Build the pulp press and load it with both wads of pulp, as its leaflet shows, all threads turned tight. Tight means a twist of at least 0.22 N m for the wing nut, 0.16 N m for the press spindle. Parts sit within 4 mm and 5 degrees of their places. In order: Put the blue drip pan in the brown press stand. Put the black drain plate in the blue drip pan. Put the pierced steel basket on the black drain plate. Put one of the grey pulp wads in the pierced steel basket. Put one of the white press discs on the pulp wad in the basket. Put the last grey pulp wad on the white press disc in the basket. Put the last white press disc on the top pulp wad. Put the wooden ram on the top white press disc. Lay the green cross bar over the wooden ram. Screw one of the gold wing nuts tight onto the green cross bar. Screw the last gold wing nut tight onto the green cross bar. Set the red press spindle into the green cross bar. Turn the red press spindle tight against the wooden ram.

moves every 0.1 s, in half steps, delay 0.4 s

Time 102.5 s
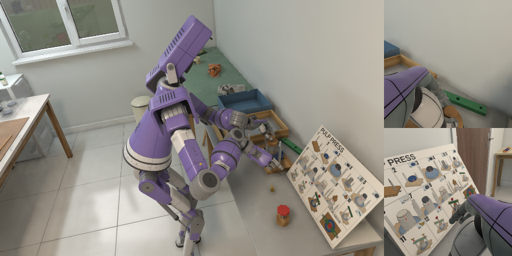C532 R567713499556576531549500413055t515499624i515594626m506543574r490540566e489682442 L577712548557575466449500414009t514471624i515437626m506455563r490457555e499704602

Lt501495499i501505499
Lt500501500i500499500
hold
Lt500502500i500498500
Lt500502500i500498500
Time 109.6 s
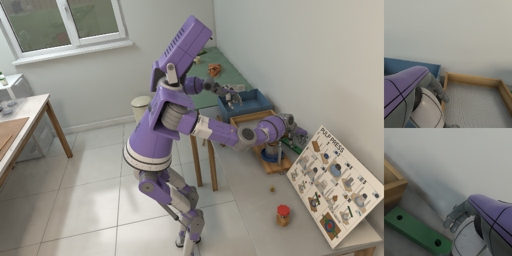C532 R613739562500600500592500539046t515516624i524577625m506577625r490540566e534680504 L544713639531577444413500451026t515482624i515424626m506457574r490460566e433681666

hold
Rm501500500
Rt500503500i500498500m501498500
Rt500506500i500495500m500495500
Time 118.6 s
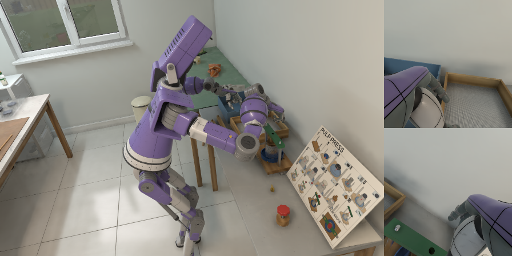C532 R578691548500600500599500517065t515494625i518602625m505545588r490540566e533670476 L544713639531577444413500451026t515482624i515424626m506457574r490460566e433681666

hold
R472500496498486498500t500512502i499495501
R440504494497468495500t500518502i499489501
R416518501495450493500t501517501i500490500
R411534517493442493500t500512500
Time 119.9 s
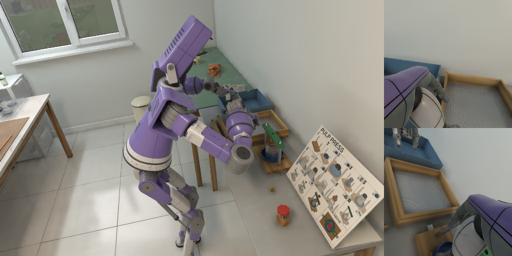C532 R550709560511599496562496579027t515520624i515580626m506543575r490540566e525678468 L544713639531577444413500451026t515482624i515424626m506457574r490460566e433681666

R451562549497452495500t500502500i500497500m500501500r500501500
R467542534498468498500t501510498i501490498m500500498r500500499
R482522517498482498500t499495501i499505501m500500501r500500501
hold
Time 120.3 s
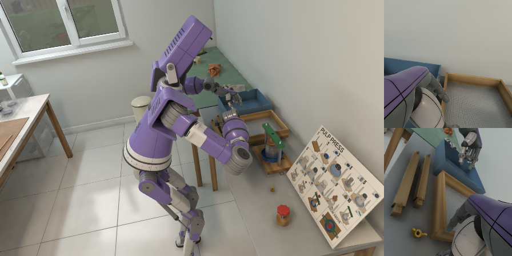C532 R536726574518598498519498598021t515521624i515572625m506543574r490540566e524685475 L544713639531577444413500451026t515482624i515424626m506457574r490460566e433681666

Rr500500501
R502500500t500497500
R502504500
R506528499
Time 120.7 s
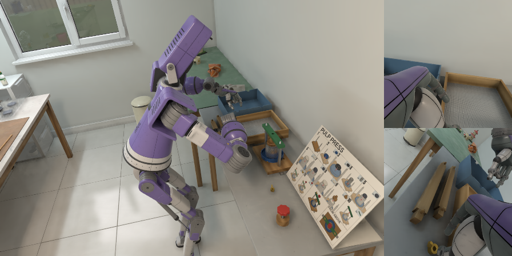C532 R530734580521598500498500600014t515527624i516567625m506543573r490540565e525688482 L544713639531577444413500451026t515482624i515424626m506457574r490460566e433681666

R511550498502502502500e490510498
R511554498
R511542498500500500500
R504524501
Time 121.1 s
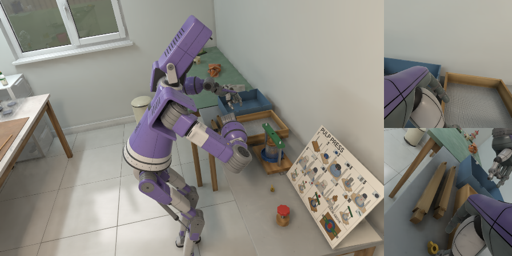C532 R531734580521598500498500600020t515522624i515571626m506544574r490540566e525688482 L544713639531577444413500451026t515482624i515424626m506457574r490460566e433681666

hold
R500502500
hold
Rt500503500i500497500
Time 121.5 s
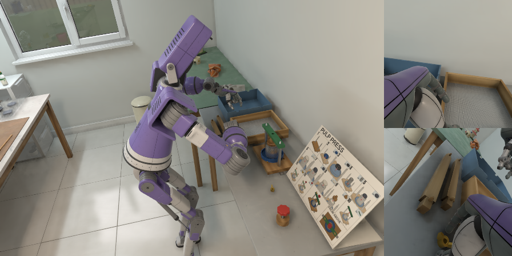C532 R533744580520598500499500600021t515522624i515571626m506544574r490540566e523690482 L544713639531577444413500451026t515482624i515424626m506457574r490460566e433681666

Rt500505500i500495500
hold
Rt500505500i500494500
Rt500504500i500494500
Rt500504500i500493500
Rt500504500i501492499
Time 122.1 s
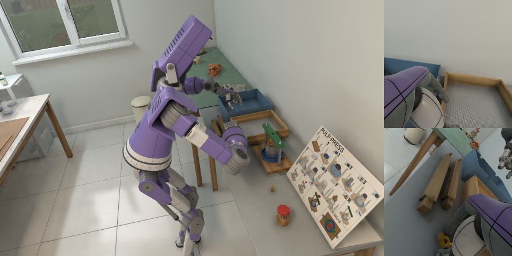C532 R533744580520598501499499600016t515525624i515569626m506544574r490540566e522691482 L544713639531577444413500451026t515482624i515424626m506457574r490460566e433681666

Rt500504500i501492499
Rt500504500i501492499
Rt500502499i501496499
Rt500506498i501492497m500500498r500500498
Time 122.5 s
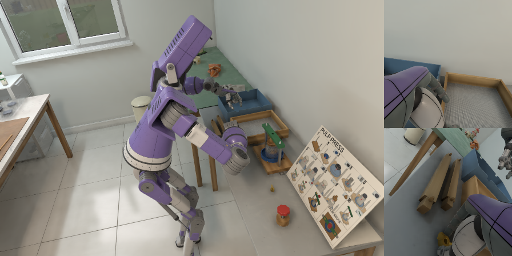C532 R533744580520598501499499600009t515530624i515564626m506544574r490540566e522691482 L544713639531577444413500451026t515482624i515424626m506457574r490460566e433681666

Ri502492497m500500497r500500497
Rt501508498i501491498
Ri501492498m500500497r500500497
Rm500500497r500500497
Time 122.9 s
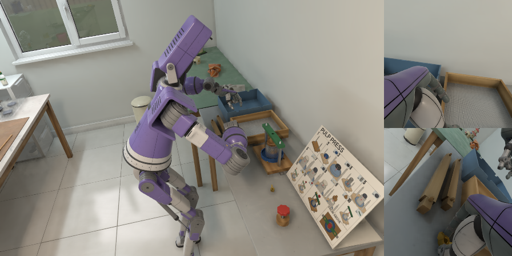C532 R533744580520598501499499600006t515531624i515561626m506544574r490540566e522691482 L544713639531577444413500451026t515482624i515424626m506457574r490460566e433681666

Ri501493498m500500497
Rm500500497r500500497
R500498498
R501470496m500500497r500501498
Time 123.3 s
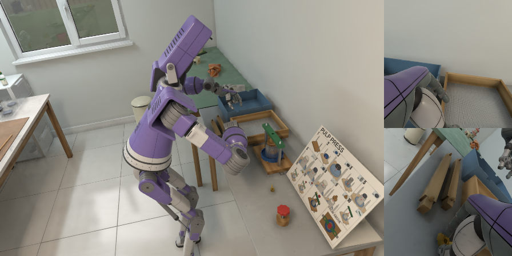C532 R533744580520598501499499600006t515531624i516559626m506544570r490540562e522691482 L544713639531577444413500451026t515482624i515424626m506457574r490460566e433681666

R503434496
R508402491500496500500
R511390484500494500500t502508498m500500498r500501499
R517380479500494500500
R521376478500492500500e535424480
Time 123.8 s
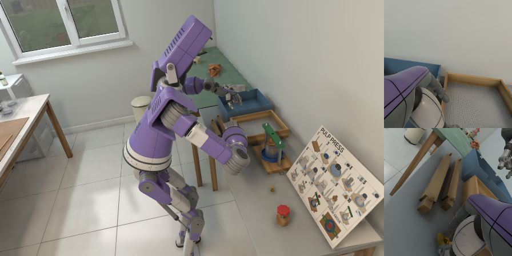C532 R533742580520598500499500600006t515531624i516559626m506544567r490541559e523690481 L544713639531577444413500451026t515482624i515424626m506457574r490460566e433681666

R533380476500492502500
R552392476500492502500
R580416477500492502500
R602446482500490500500
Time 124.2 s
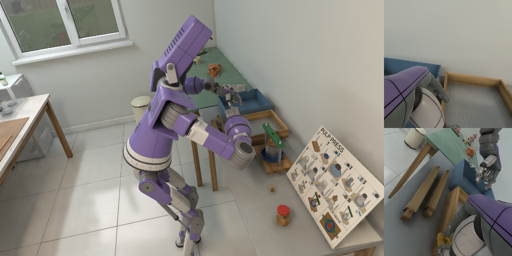C532 R535720577521598501496499600006t515531624i516559626m506544564r490542558e529680478 L544713639531577444413500451026t515482624i515424626m506457574r490460566e433681666

R619470485500492500500
R618490489500492500500
R602498492
R575500495498496498500
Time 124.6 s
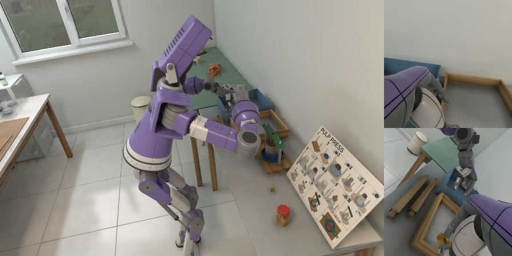C532 R545699572520598503490499599006t515531624i516559626m506544564r490542557e534665475 L544713639531577444413500451026t515482624i515424626m506457574r490460566e433681666

R542500496
hold
R500500500500500500500
hold
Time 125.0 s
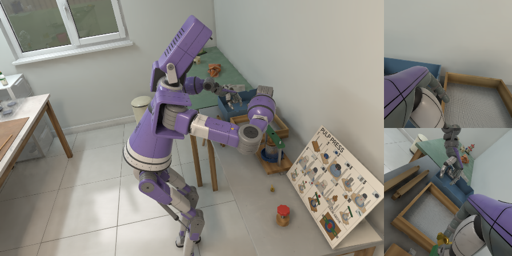C532 R569695569519598504484499599006t515531624i516559626m506544564r490542557e536662478 L544713639531577444413500451026t515482624i515424626m506457574r490460566e433681666

hold
R500520502
R500538502
R500540502
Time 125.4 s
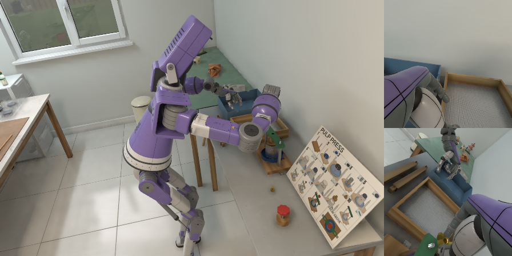C532 R574695569520598504483500599006t515531624i516559626m506544564r490542557e537661481 L544713639531577444413500451026t515482624i515424626m506457574r490460566e433681666

R500530500500504500500
R502514500500522500500
R500506502500540500500e497496485
R500502502500550498500
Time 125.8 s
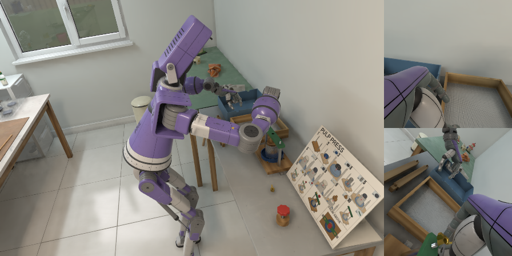C532 R574698569520598504483500599006t515531624i516559626m506544564r490542557e537663481 L544713639531577444413500451026t515482624i515424626m506457574r490460566e433681666

R500502502500554498500
R502500502500554500500 L500500500
R502500502502550500500i501495498m500500501
R500500502502532500500t504508498
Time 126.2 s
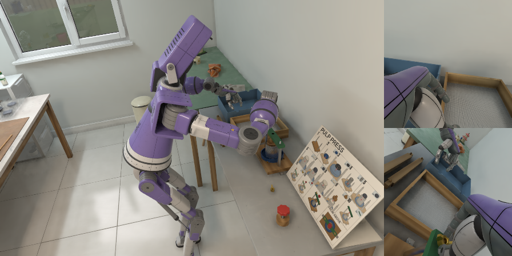C532 R574702569520598500498500600006t515531624i516559625m506544564r490542557e536665479 L544713639531577444413500451026t515482624i515424626m506457574r490460566e433681666

hold
Rt504507498i500496499
Rt504505499i500497500m500500501r500500501
R500500500t503504500i500498500
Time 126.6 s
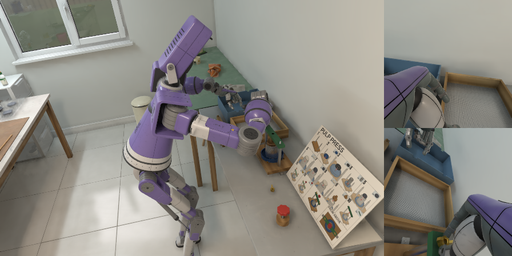C532 R574702569519598493535500594005t513531624i516558625m506544564r490542557e536665479 L544713639531577444413500451026t515482624i515424626m506457574r490460566e433681666

R498500498t501501500i500499500
R497500495t499500500i500500499m500500499r500500499
R497500495t499499499i500501499m500500499r500500499
R497500493t499498499i500501499
R495498493t500497500i500501500
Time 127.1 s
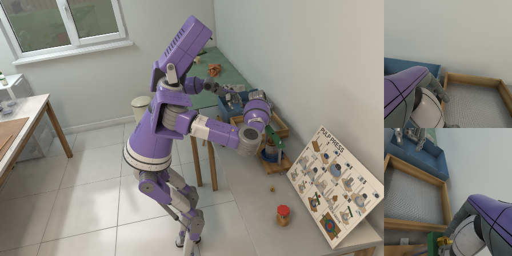C532 R574702569519598493539499592006t514531625i516559626m506544566r490542558e536666479 L544713639531577444413500451026t515482624i515424626m506457574r490460566e433681666

R495498493t500494501i500505500m500500502r500500501
R495498493t501489500i500511499m500501504r500499505
R498498491t501490500i500514499m500500504r500498506
R507498483500502502500t501493500m500500504r500499505
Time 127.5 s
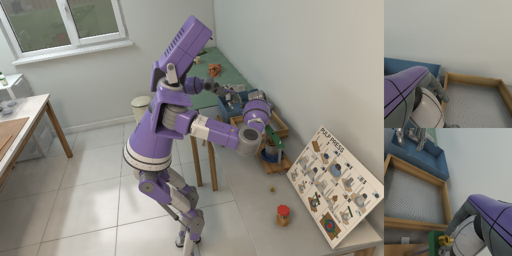C532 R574702568519598493540499592009t513529624i515563626m506544565r490542557e535666478 L544713639531577444413500451026t515482624i515424626m506457574r490460566e433681666

R516500473t501497500i500503500m500499505r500499504
R513500464502504502500m500499505
R501500464502504502500r500500502
R486500467502504502500i499496500
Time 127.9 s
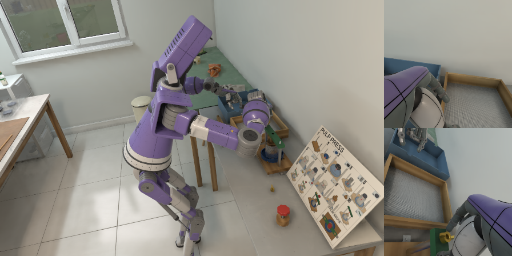C532 R573702566519598493540499592026t514519624i515576625m506544569r490541562e535665477 L544713639531577444413500451026t515482624i515424626m506457574r490460566e433681666

R475500474i499495500
R467502489502502502500i500493500
R461502502501504504500i501492500e497498493
R463502519i502492500
